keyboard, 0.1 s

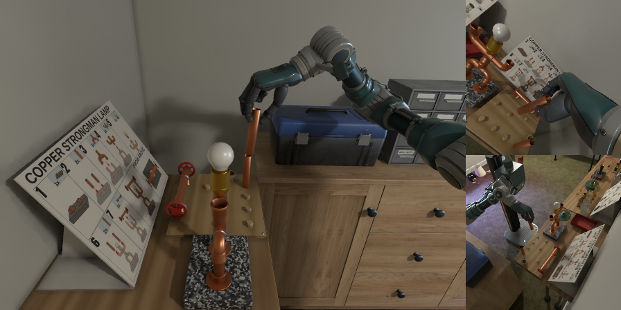R 59 225 623, -32 94 5, -92 -30 -23, 15, tips 15 29 124, 20 60 125, 4 59 125, -10 40 66, -21 39 60. Base. Camera 1327, 1 46 89, 100 -3 0

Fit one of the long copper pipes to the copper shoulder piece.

> a2 r22 s6 x15
